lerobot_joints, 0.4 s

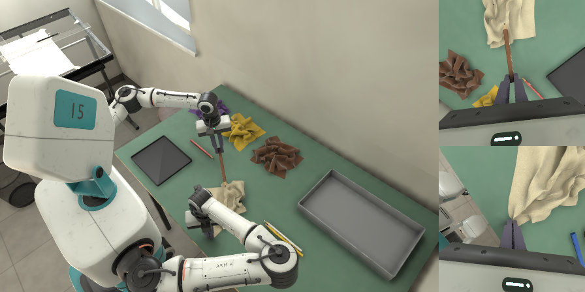R joints 96 42 -107 137 -97 78 41, 290 -140 13, 1 0 -100, 81 -58 1, 2. L joints 100 19 -95 76 99 -86 -69, 541 72 118, 5 -6 -100, -81 58 -8, 12. Torso joints 274. Base. Camera 82 -532 1025, 40 52 -76, 74 -67 -7
{"right_j1.pos": 95.5, "right_j2.pos": 41.8, "right_j3.pos": -106.6, "right_j4.pos": 136.6, "right_j5.pos": -97.0, "right_j6.pos": 78.3, "right_j7.pos": 40.7, "right_grip.pos": 2, "left_j1.pos": 100.1, "left_j2.pos": 19.3, "left_j3.pos": -95.0, "left_j4.pos": 75.7, "left_j5.pos": 99.1, "left_j6.pos": -86.3, "left_j7.pos": -69.4, "left_grip.pos": 10, "t1.pos": 273.6, "forward.pos": 0.0, "left.pos": 0.0, "turn_left.pos": 0.0}

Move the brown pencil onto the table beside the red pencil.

{"right_j1.pos": 95.4, "right_j2.pos": 41.7, "right_j3.pos": -106.7, "right_j4.pos": 136.5, "right_j5.pos": -97.0, "right_j6.pos": 78.3, "right_j7.pos": 40.6, "right_grip.pos": 3, "left_j1.pos": 97.8, "left_j2.pos": 33.1, "left_j3.pos": -92.4, "left_j4.pos": 81.8, "left_j5.pos": 101.6, "left_j6.pos": -85.6, "left_j7.pos": -64.7, "left_grip.pos": 7, "t1.pos": 273.4, "forward.pos": -0.1, "left.pos": 0.0, "turn_left.pos": 0.0}
